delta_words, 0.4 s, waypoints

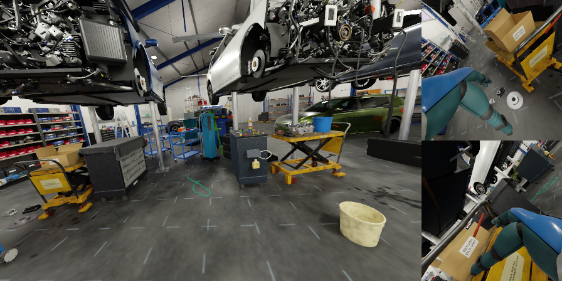R -2248 496 1510, -41 -15 90, 91 0 41, 96, tips 15 -12 123, 22 106 124, 4 107 125. L -2601 268 1340, 0 100 0, 16 0 -99, 96, tips 15 12 123, 21 -106 124, 4 -106 125. Base. Camera 494, -2 20 98, 100 9 0

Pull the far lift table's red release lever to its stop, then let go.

done
